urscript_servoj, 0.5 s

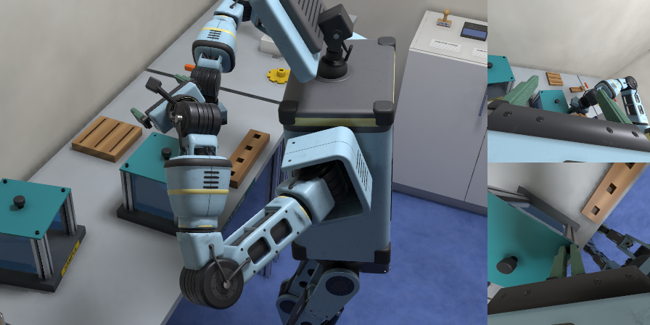R joints 120 28 -115 121 100 -69 143, 342 -97 190, 0 -1 -100, -83 -56 0, 9. L joints 72 59 -13 131 93 -69 -137, 377 196 530, 61 -74 -29, -63 -68 39, 110. Torso joints 514. Base. Camera -10 1374 1325, 13 -77 -62, -98 -19 3
servoj([2.0937, 0.4802, -2.0034, 2.1088, 1.7399, -1.1980, 2.5008]) # right
rq_move(235) # right
servoj([1.2601, 1.0233, -0.2340, 2.2899, 1.6284, -1.2072, -2.3929]) # left
rq_move(0) # left
set_torso([0.514])
set_base([0.000, 0.000, 0.0000])

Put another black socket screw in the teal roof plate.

servoj([2.1151, 0.4728, -2.0244, 2.1086, 1.7542, -1.1772, 2.8879]) # right
rq_move(255) # right
servoj([1.2629, 1.0234, -0.2335, 2.2901, 1.6292, -1.2084, -2.3921]) # left
set_base([0.000, 0.000, 0.0001])
